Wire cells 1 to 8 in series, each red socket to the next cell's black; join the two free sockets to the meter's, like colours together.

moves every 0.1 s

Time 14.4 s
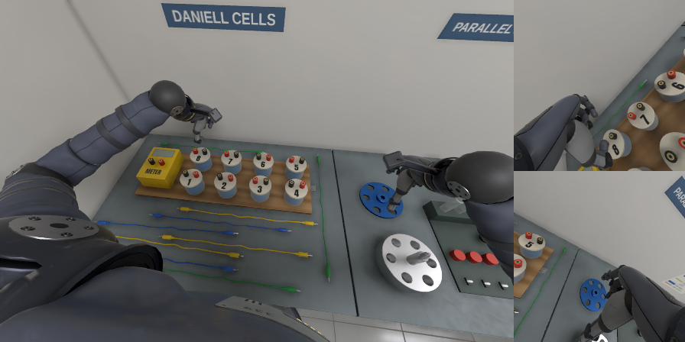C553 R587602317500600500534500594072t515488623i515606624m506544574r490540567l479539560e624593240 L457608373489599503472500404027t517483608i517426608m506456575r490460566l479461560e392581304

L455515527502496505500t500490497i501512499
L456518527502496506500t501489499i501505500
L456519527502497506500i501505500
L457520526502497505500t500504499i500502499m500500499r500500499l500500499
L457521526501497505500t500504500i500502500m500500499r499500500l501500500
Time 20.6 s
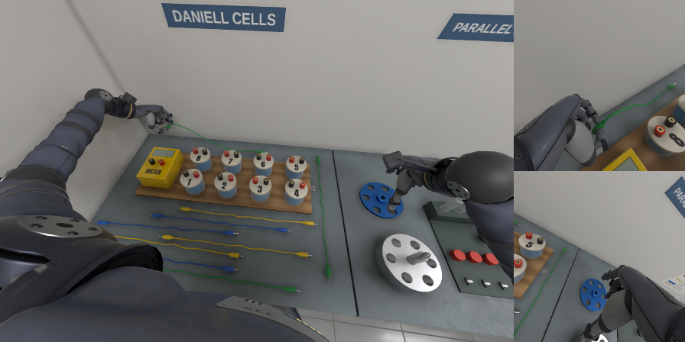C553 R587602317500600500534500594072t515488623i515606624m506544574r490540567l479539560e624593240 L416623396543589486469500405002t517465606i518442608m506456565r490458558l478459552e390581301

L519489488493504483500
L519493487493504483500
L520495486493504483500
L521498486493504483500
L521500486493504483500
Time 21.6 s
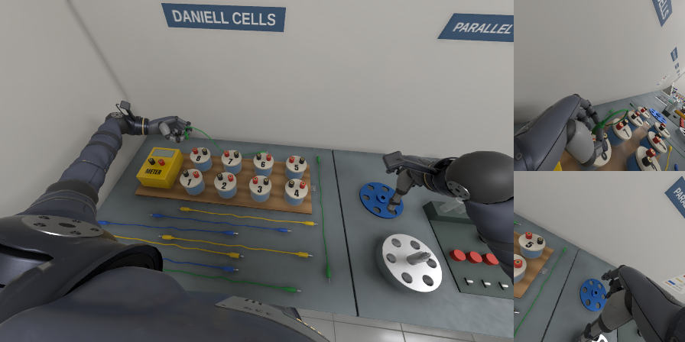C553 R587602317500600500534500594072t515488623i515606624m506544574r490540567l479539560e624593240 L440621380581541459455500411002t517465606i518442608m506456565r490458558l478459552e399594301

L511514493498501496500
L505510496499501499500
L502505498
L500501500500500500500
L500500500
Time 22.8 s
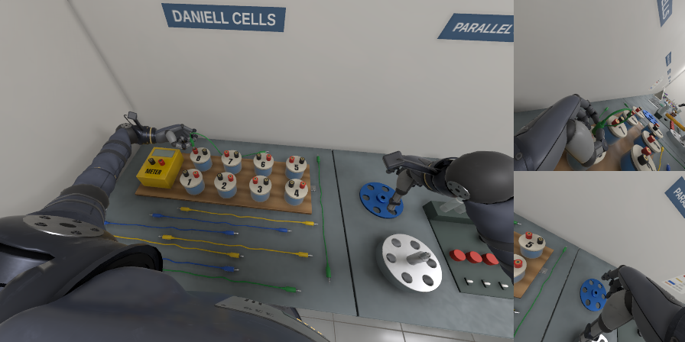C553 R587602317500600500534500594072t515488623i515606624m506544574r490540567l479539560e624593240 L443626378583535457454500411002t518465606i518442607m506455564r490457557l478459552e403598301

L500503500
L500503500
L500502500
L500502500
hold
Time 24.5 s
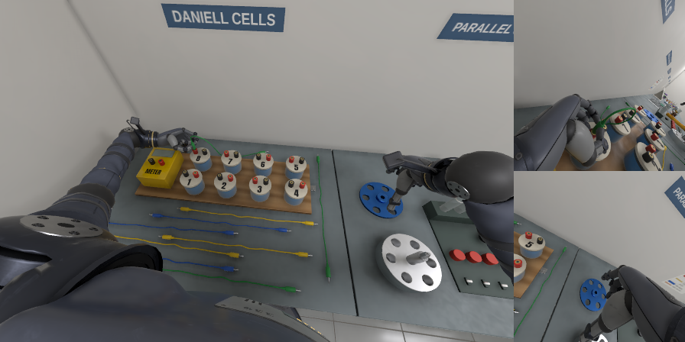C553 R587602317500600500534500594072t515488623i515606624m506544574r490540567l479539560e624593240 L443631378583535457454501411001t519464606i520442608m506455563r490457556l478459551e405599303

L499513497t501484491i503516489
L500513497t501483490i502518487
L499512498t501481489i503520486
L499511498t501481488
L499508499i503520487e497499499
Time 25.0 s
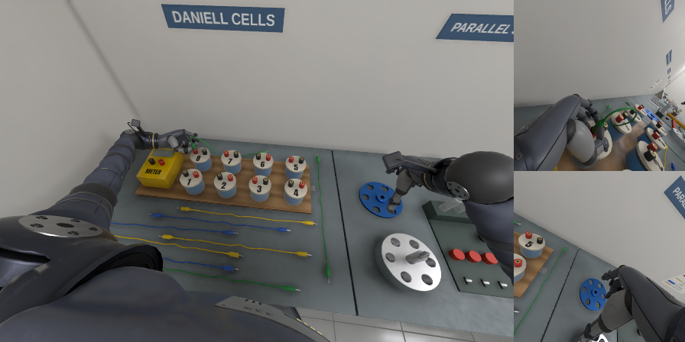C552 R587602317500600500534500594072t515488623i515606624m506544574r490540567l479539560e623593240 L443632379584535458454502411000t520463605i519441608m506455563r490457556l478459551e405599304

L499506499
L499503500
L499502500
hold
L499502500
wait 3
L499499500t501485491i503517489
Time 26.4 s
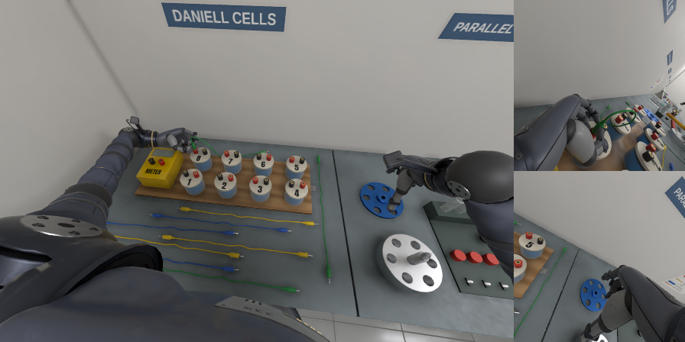C553 R587601317500600500534500594072t515488623i515606624m506544574r490540567l479539560e624593240 L442630378583535457454500411003t519465606i519440609m506455563r490457556l478459551e404597303

L493479504t501501500i500500499
L500474502t500505501i499495500m500501504r500502503l500500501
L506463501501499501500t499506501m500502507r500503504l501502505
L512454502502498503500i499496500m500502507r500502506l501501504
L522453504503497507500t499502500m500500506
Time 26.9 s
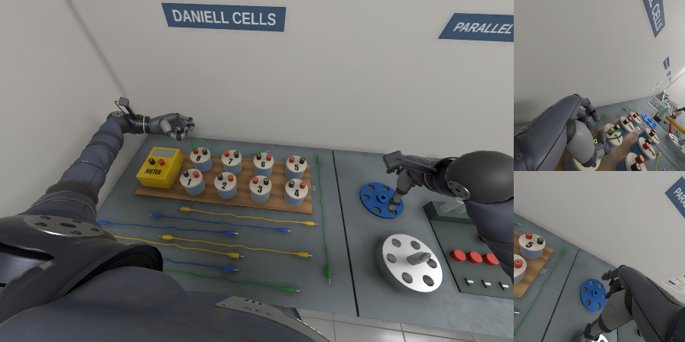C553 R587601317500600500534500594072t515488623i515606624m506544574r490540567l479539560e624593240 L443613380583538459455500410009t518470607i518435608m506457569r490460560l478460555e398593300

L531457506505495511500m500500504l501501503e483482496
L540465508506494513500m500500503r500500502
L546474509506494513500m500500502r500500502l501501503
L550483511506493513500r500500502l500500502
L552490512505493513500r500500502
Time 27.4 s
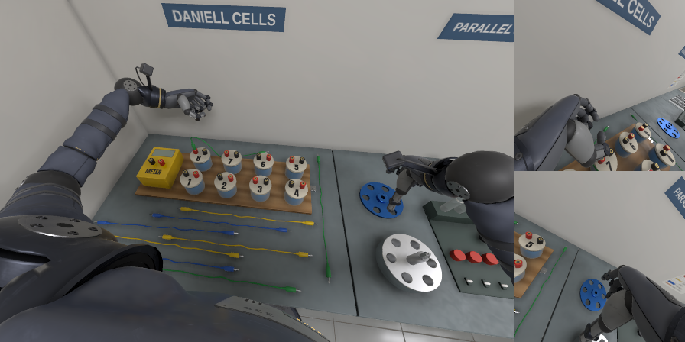C553 R587601317500600500534500594072t515488623i515606624m506544574r490540567l479539560e624593240 L464597385575559471465500406010t518471607i518435608m506457574r490460564l479461559e394585303

L553497511505494513500
L553504511505494513500r500500501
L551513511505493514500
L548521510504493514500
L542530509504493514500
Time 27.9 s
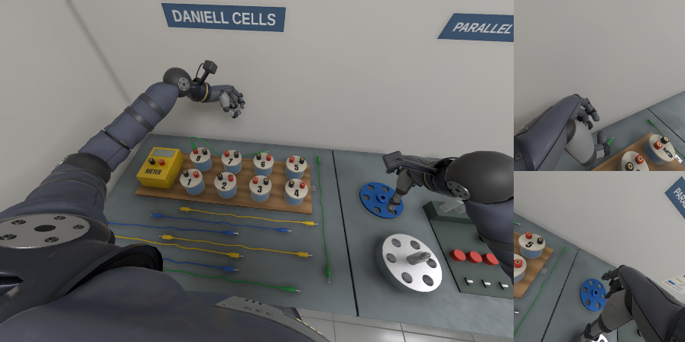C553 R587602317500600500534500594072t515488623i515606624m506544574r490540567l479539560e624593240 L491602392560578484475500403011t518471607i518435608m506457574r490460566l479461559e407586315

L536538508504493514500
L528545506504494514500
L522549504503494514500
L515552503502494515500
L512552502502494515500
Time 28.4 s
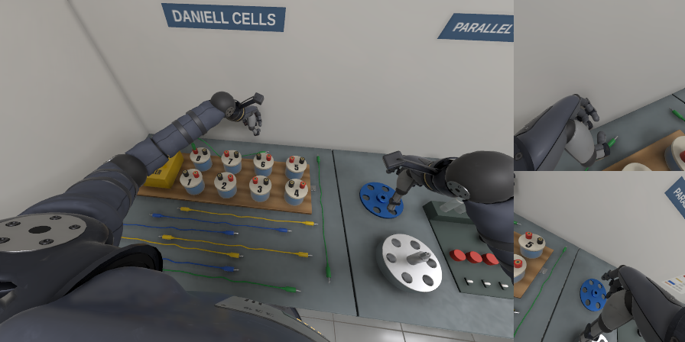C553 R587601317500600500534500594072t515488623i515606624m506544574r490540567l479539560e624593240 L505626395539592494486500401011t518471607i518435608m506457574r490460566l479461559e423594320

L508552502502494513500
L505549501502495510500
L502539500501497506500
L500527500501499503500
L499515500
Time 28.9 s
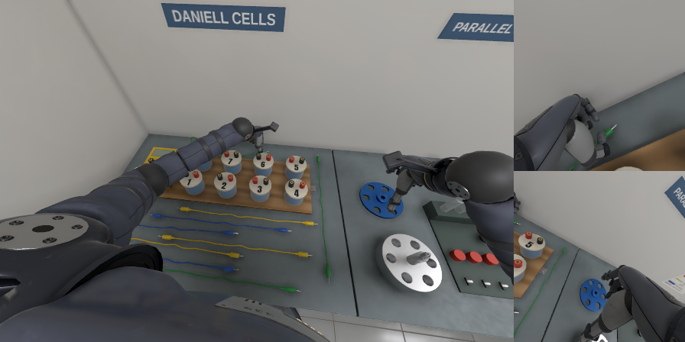C553 R587602317500600500534500594072t515488623i515606624m506544574r490540567l479539560e624593240 L507649396524597498493500400011t518471607i518435608m506457574r490460566l479461559e433600318

L500507499e500499500
hold
hold
hold
hold
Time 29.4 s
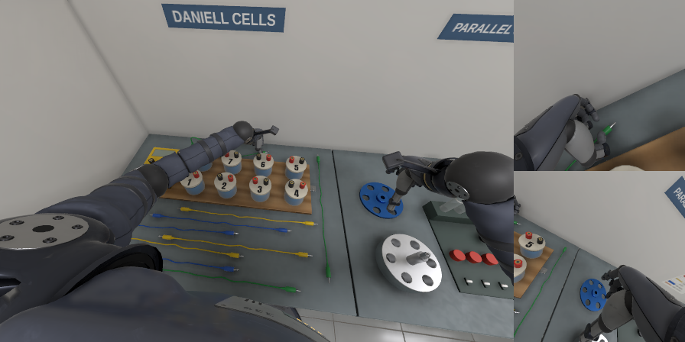C553 R587602317500600500534500594072t515488623i515606624m506544574r490540567l479539560e624593240 L507651396524597499493500400011t518471607i518435608m506457574r490460566l479461559e433600318

L499507500499499500500
L499515500
L500517500
L500514500
L500511500
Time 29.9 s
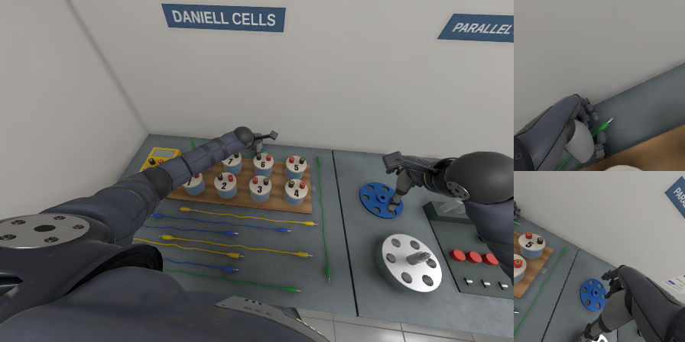C553 R587602317500600500534500594072t515488623i515606624m506544574r490540567l479539560e624593239 L506658396524597498494499400011t518471607i518435608m506457574r490460566l479461559e435602317

L500508500
L500505500
L500504500
Lt499501500
hold
Lt499497500i500504500
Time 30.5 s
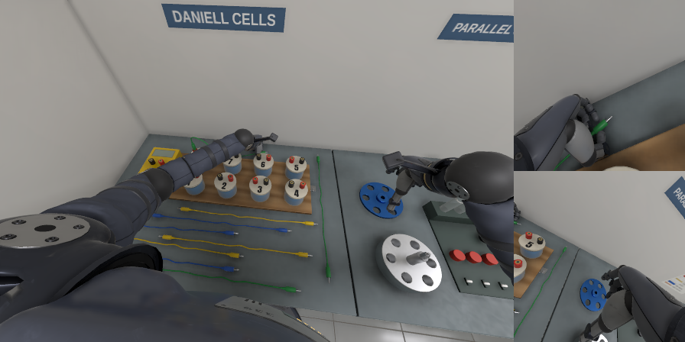C553 R587602317500600500534500594072t515488623i515606624m506544574r490540567l479539560e624593240 L507660396524597498494500400010t518470606i518435608m506457574r490460566l479461559e436603317

Lt500496500i501505500
Li501505500
Lt500497500i500505500
Li500505500
Lt500502499i500501499
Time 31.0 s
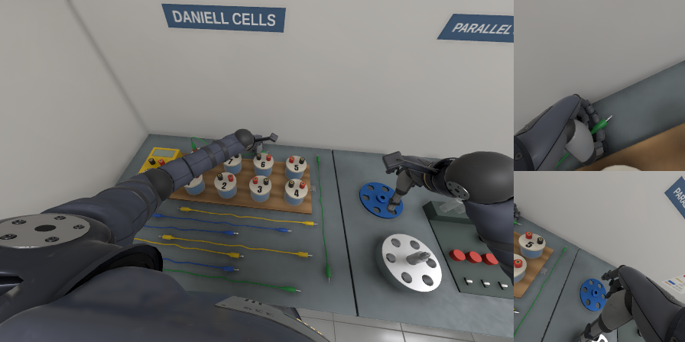C553 R587602317500600500534500594072t515488623i515606624m506544574r490540567l479539560e624593240 L507660396524597498494500400003t517467607i518441608m506457574r490460566l479461559e436603317

Lt501499498i501503498m500500498r500500499l500500499
Lt501495497i501505497m500500497r500500497l501500497
Lt501493497m500500497
Lt500493498i501507498m500500497r500500497l501499497
Lt500496499i501505498m500500497r500500497
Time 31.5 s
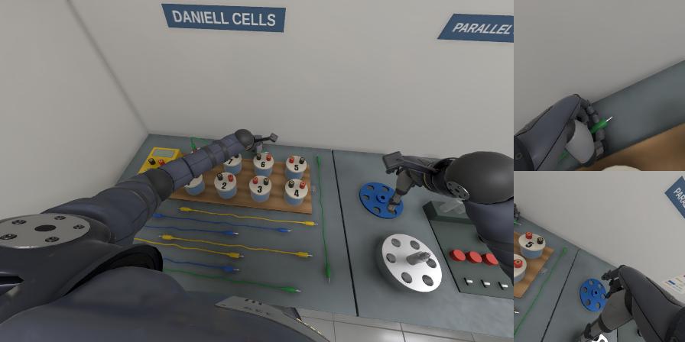C553 R587602317500600500534500594072t515488623i515606624m506544574r490540567l479539560e624593240 L507660396524597498494500400002t518466605i519442607m506457570r490460563l479461556e436603317

Lt500498500i500503499m500500497r500500497l500500498
Lm500500497r500500497l500500498
L500499500m500500497r500499498
L498492499m500499498l500499499
L496483499l500499499
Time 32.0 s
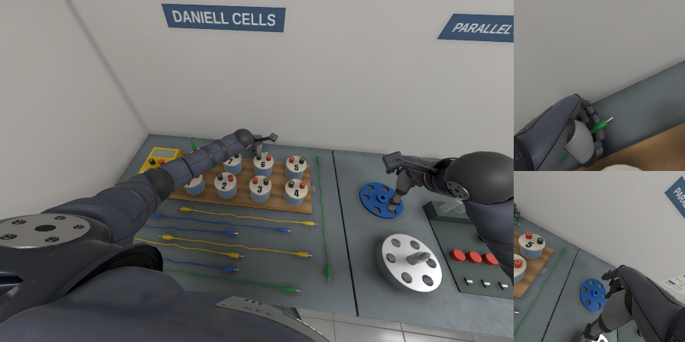C553 R587602317500600500534500594072t515488623i515606624m506544574r490540567l479539560e624593239 L506659396524597498494500400002t517466606i518442608m507456566r490459559l479460553e435603317

L492473498500500502500r499499499
L489466496500501504500
L486461495501502510500
L483459494501503515500t501497498i501504498m500500499r500499499
L480460493502504518500t501496498i501505498m500500498r500499498l500499499e489478513
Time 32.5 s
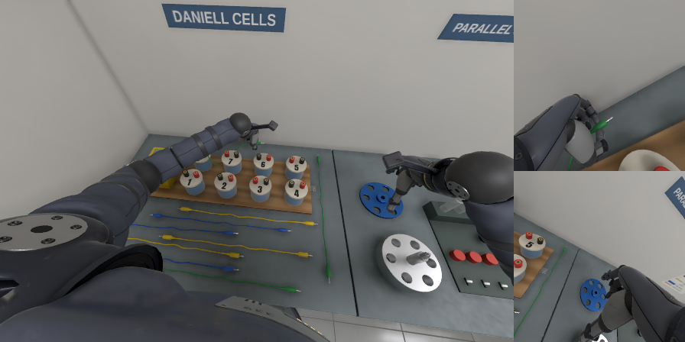C553 R587602317500600500534500594072t515488623i515606624m506544574r490540567l479539560e624593240 L499641394511599499492500400002t518466606i518442608m507456565r490458558l478459553e428597320

L477463492502505519500t501495497i501506497e488477512
L473467491502505520500t500494497l500499499
L469470489502504520500i501507497r500499499
L466474488503504520500m500499499
L465477488503504519500t501493497i501508496
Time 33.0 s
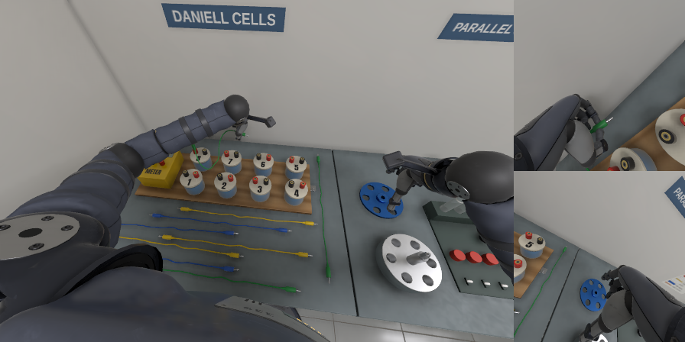C553 R587602317500600500534500594072t515488623i515606624m506544574r490540567l479539560e624593240 L483623389475597505484501401002t517466606i518443608m507455563r490457556l478458551e420586323

L463483487503504519500
L461486487503505519500
L460490486504505519500
L459492486504504519500
L459496485504504519500
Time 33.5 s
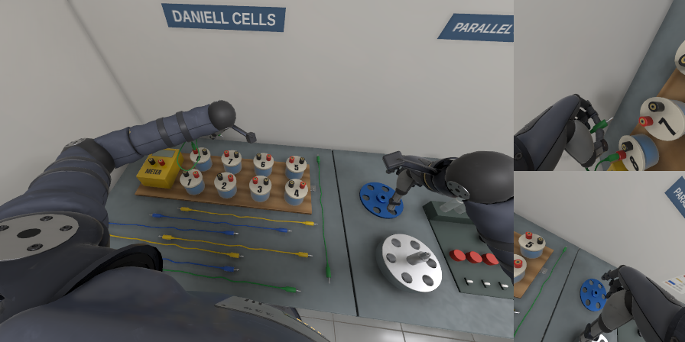C553 R587602317500600500534500594072t515488623i515606624m506544574r490540567l479539560e624593240 L461616382444582514476500403002t517466606i518443608m507455563r490457556l478458551e408579319

L459499486505504519500
L458501486506504518500
L458502486506504518500e474486483
L458502485506504518500e475485482
L459503486506504518500e477486481
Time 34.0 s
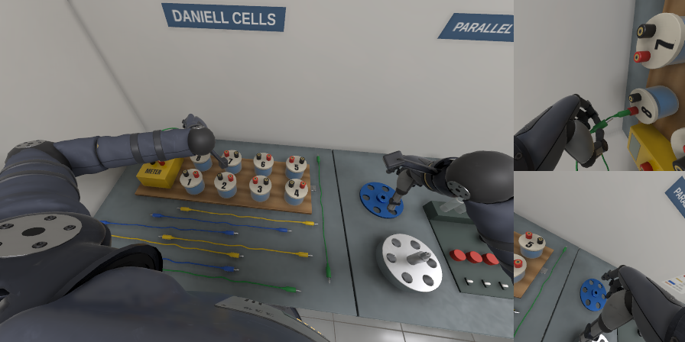C553 R587601317500600500534500594072t515488623i515606624m506544574r490540567l479539560e624593240 L438615374422557527468501405002t517466606i518443608m507455563r490457556l478458551e393572310

L459505486506504518500
L459507486506504518500
L458510485506503516500t501495498i501506497
L460513486506503513500t501497499i501504499
L471516490504502508500m500501501r500501501l501501500
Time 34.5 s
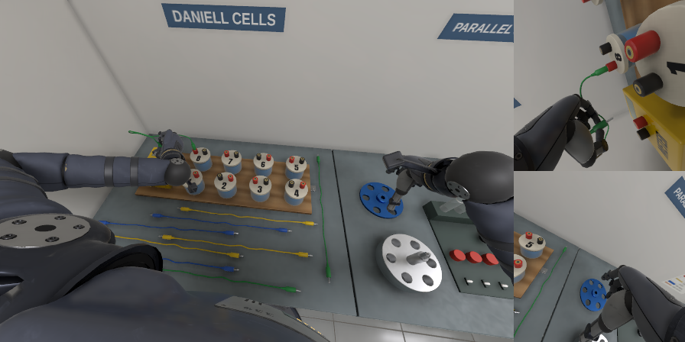C553 R587602317500600500534500594072t515488623i515606624m506544574r490540567l479539560e624593240 L415618367411528537461500408002t518466606i518443608m507455563r490457556l478458551e383566299

L483516495t500497499m500501502l501501501
L493511498500500501500
L498505499
hold
hold
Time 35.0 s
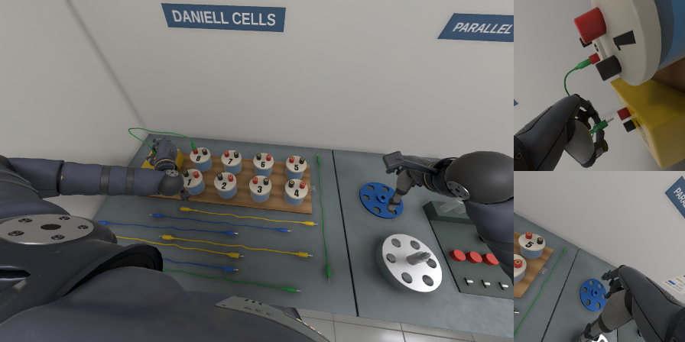C553 R587602317500600500534500594072t515488623i515606624m506544574r490540567l479539560e624593240 L410623365411524538461500408002t517466606i519442608m507456565r490458557l479459552e382566297

hold
L499502501498500501500t501495498i501505497
L499504502496500502500m500500499
L499505502496500502500r500499499l500500499
L500505501
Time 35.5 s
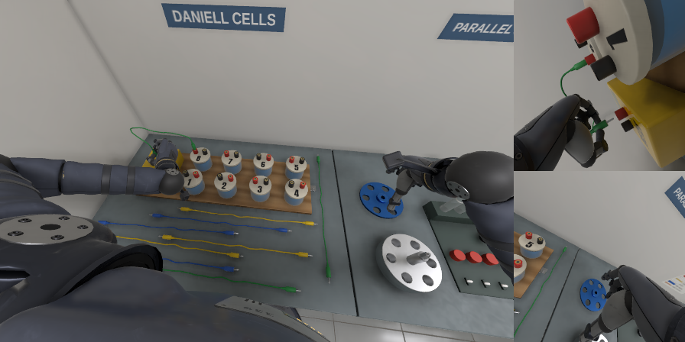C553 R587602317500600500534500594072t515488623i515606624m506544574r490540567l479539560e624593240 L410624366410524537461496408002t517466606i519443608m507456564r490458557l478459552e382567298

L500504500m500499499l500499499
L500503499
L500503499
L500503500
L500503500
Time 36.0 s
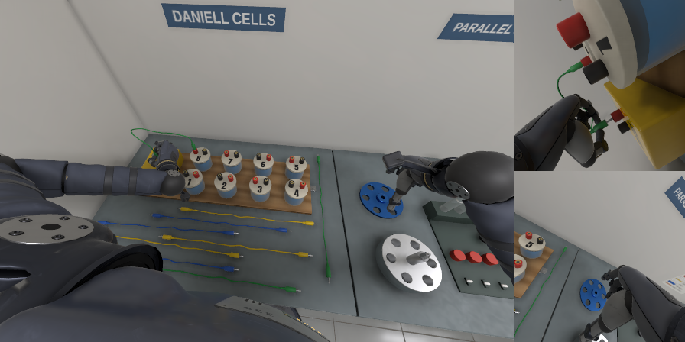C553 R587602317500600500534500594072t515488623i515606624m506544574r490540567l479539560e624593240 L410626366410524537461495408003t517466606i519443608m507455563r490457556l478458551e383568298

L500502500
hold
L500501500t501494497i500506497r500500499
Lt502493497
Lt502492496i501507496
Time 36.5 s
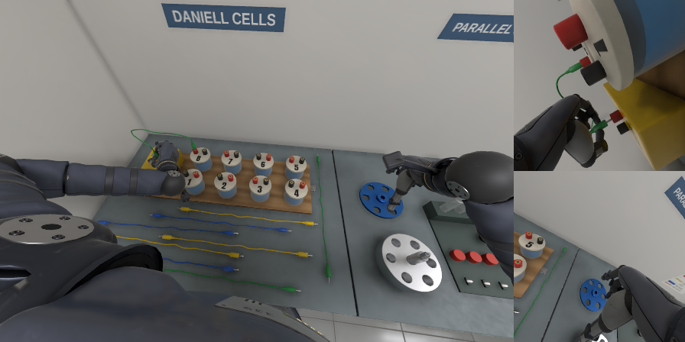C553 R587602317500600500534500594072t515488623i515606624m506544574r490540567l479539560e624593240 L410627366410524537461495408002t517466606i518443608m507455563r490457556l478458551e383568298

Lt502491496i502508496
Lt502490495i502509495
Lt502489495i502510495
hold
Lt502487493i502513493
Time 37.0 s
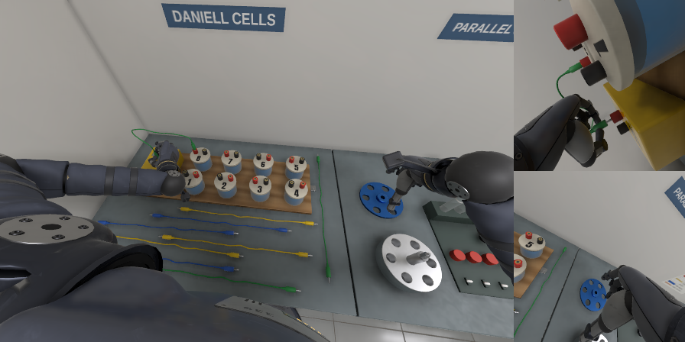C553 R587602317500600500534500594072t515488623i515606624m506544574r490540567l479539560e624593240 L410627366410524537461495408001t517465606i519443608m507455563r490457556l478458551e383568298

L500501500t503481488i503518488
L501501500t504480487i504519487
L501503500t503481489i504518489
L500505500t503480488i504519487
L499508500
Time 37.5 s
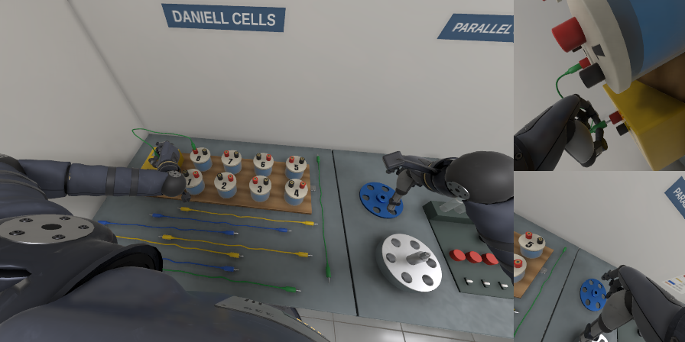C553 R587602317500600500534500594072t515488623i515606624m506544574r490540567l479539560e624593240 L410628366410524537461495408000t517464605i518443608m507455563r490457556l478458551e383569299

L499510499
L499512498i504520487
L498512498
L498514498
L497516498
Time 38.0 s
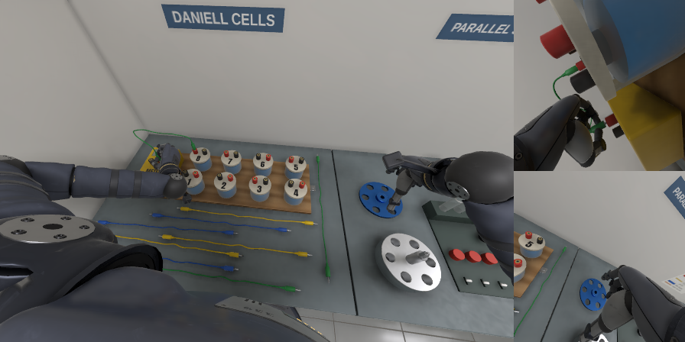C552 R587602317500600500534500594072t515488623i515606624m506544574r490540567l479539560e623593240 L410630366410523537461497408000t515464605i518443608m507455563r490457556l478458551e384570300

hold
L497512498498500501500
L497507499
L498504500
L498502501
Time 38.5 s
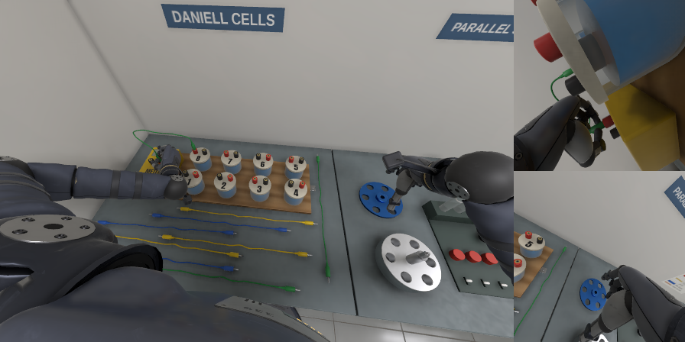C553 R587602317500600500534500594072t515488623i515606624m506544574r490540567l479539560e623593240 L410631366410523537461496408000t515464605i518443608m507455563r490457556l478458551e384571299

L498501501
hold
hold
L498501500
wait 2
L498499500t503484491i504517489
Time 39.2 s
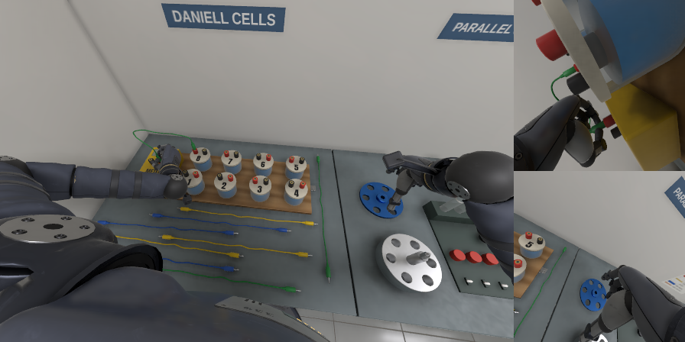C553 R587602317500600500534500594072t515488623i515606624m506544574r490540567l479539560e624593240 L410631366410524537461495408000t516464605i519443608m507455563r490457556l478458551e384571299

L498497500t502489495i502512494
Lt501496498i501504498
L500496500t500501500i500499500
L504491498503500499500t500502500i500498500
L509486496505500498500t499503501i500498499
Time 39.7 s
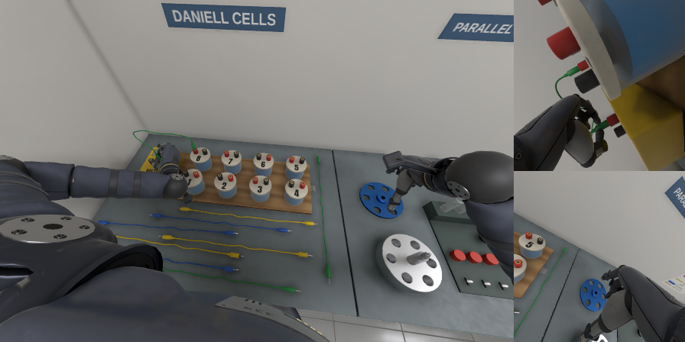C553 R587602317500600500534500594072t515488623i515606624m506544574r490540567l479539560e624593240 L412628365410523538460498408003t517466606i518441608m507455563r490457556l478458551e384570299

L510480496t499504501i500497500
L509474499501500499500t500503500i499495500m500501505r500502504l500502503
L515466501499499496500m500502507r500501504l500501503
L525462501497500493500t501501500m500502508r500502507l501502506
L534467501495500488500m500500506l500501504
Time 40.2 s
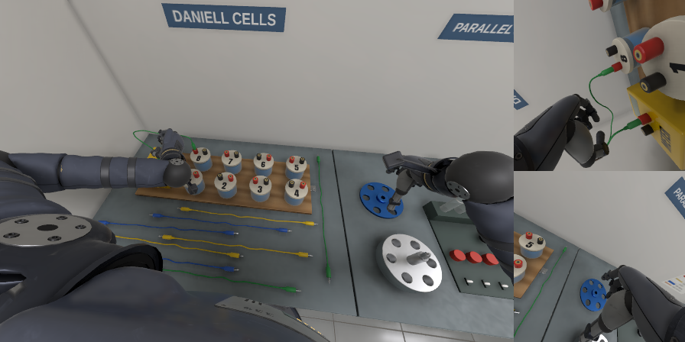C553 R587602317500600500534500594072t515488623i515606624m506544574r490540567l479539560e624593240 L421612365413531537461500408009t517470606i517436608m507457571r490459562l478460556e383566299

L538476502493500485500r500500503l500500503e510499515
L542484503492500483500m500500502r500500502l500500502
L544490503492500483500r500500502
L545494502492500482500
L545496502493500482500r500500501l501500501
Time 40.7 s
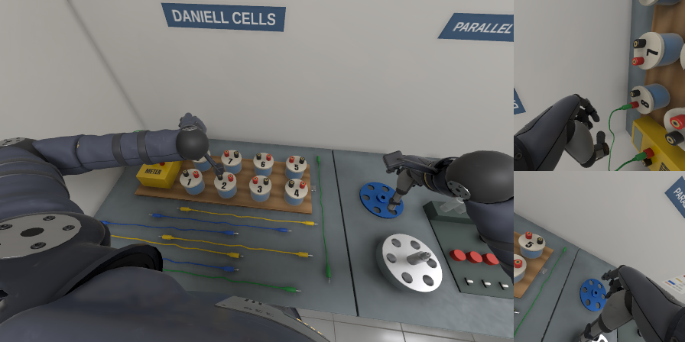C553 R587601317500600500534500594072t515488623i515606624m506544574r490540567l479539560e624593240 L445606366428562531461500408009t517470606i517436608m507457574r490460565l478460559e391569309

L545497502493500482500r500500501
L545497503492500483500l500501501
L544498503492500483500m500500501
L544498503492500482500e525507516
L545498502493500482500
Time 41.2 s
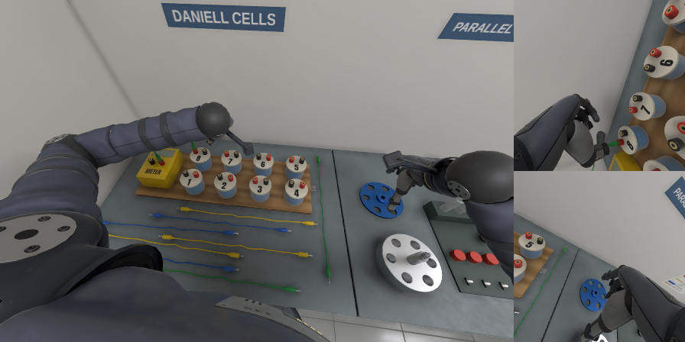C553 R587602317500600500534500594072t515488623i515606624m506544574r490540567l479539560e624593240 L470606367452586520461499408009t517470606i517436608m507457574r490460566l478461560e404576318

L545498502493500482500
L545499502493500483500
L544499503493500484500
L539500502495500489500
L530500502
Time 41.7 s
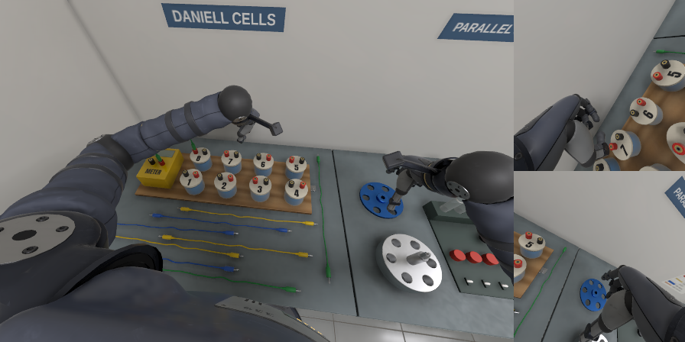C553 R587602317500600500534500594072t515488623i515606624m506544574r490540567l479539560e624593240 L494606368476597509461499408009t517470606i517436608m507457574r490460566l478461560e418581325

L517500500
hold
hold
hold
hold
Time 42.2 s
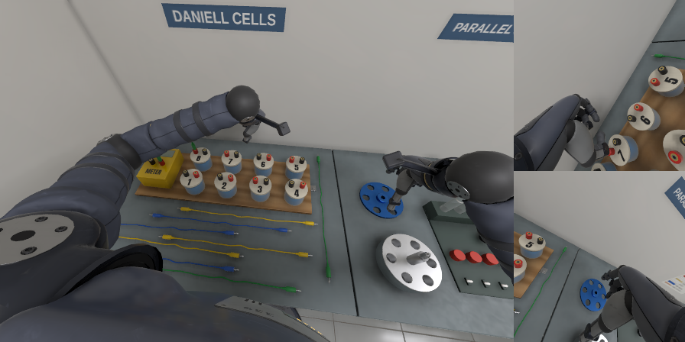C553 R587602317500600500534500594072t515488623i515606624m506544574r490540567l479539560e624593240 L496606368476597510461500408009t517470606i517436608m507457574r490460566l478461560e422582326

B500500501
B499500508
B496500520
L498500500 B493500536
R497499500 L497499500500500499500 B490500550
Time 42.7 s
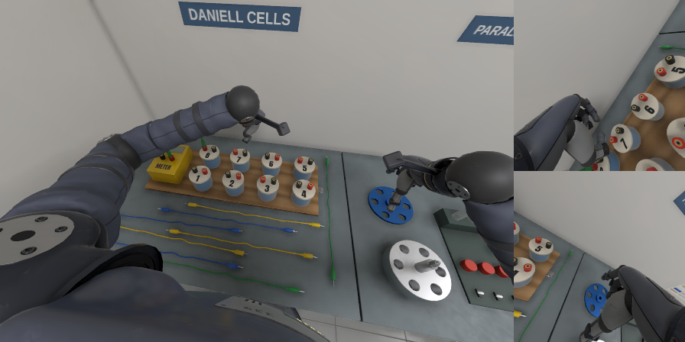C553 R587602317500600500534500594072t515488623i515606624m506544574r490540567l479539560e624593238 L496606368476596510461499408009t517470606i517436608m507457574r490460566l478461560e424582328

B488499561
L498500499 B486499569
L499500499 B486499573
B485499574
R500500500 B486499572
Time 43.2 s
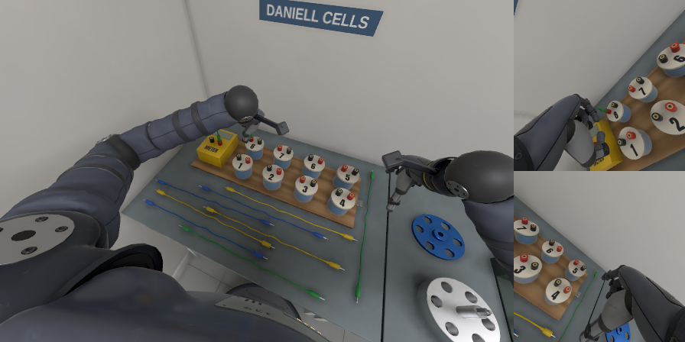C553 R587602317500600500534500594072t515488623i515606624m506544574r490540567l479539560e625593237 L496606368476597510461500408009t517470606i517436608m507457574r490460566l478461560e425582329

B487499568
B488499560
B490499548
R501500499 B493500534
B496500520
